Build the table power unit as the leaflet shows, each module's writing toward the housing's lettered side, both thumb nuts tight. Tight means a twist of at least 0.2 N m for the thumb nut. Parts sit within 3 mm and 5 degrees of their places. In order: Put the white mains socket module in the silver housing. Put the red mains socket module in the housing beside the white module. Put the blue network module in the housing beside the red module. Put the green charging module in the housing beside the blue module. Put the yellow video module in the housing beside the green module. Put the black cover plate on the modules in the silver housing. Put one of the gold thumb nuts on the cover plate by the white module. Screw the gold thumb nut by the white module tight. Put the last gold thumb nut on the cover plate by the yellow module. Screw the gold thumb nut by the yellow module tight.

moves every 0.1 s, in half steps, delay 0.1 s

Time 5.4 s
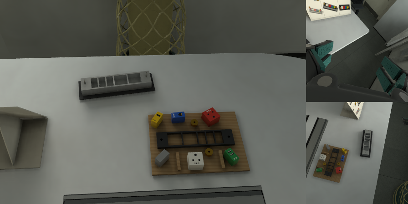C552 R426668526430563465442479579112e392562609

hold
B505500504
B517500515
B531501529
R506506485 B544502541
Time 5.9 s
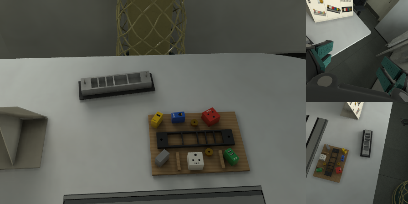C552 R430667520431562463439479577112e393562604

B552502547
B555502549
B552502548
B544502540
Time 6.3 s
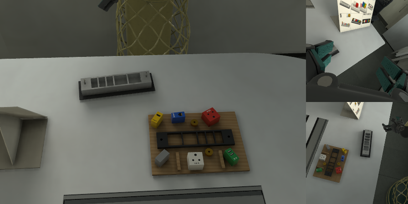C552 R455668487437563454429479568112e405562568

B531501527
B516500512
R494494512
hold
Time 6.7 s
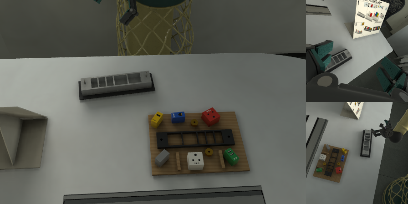C552 R468669472440563450425478563112e415562546

hold
hold
hold
hold
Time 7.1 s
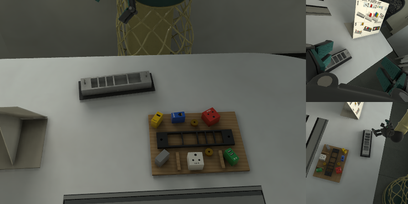C552 R468668473440563450425479563112e415562547

hold
R512506486500502490460e472526474
R529516462502502476460e444554450
R543528434503504455460e425572442
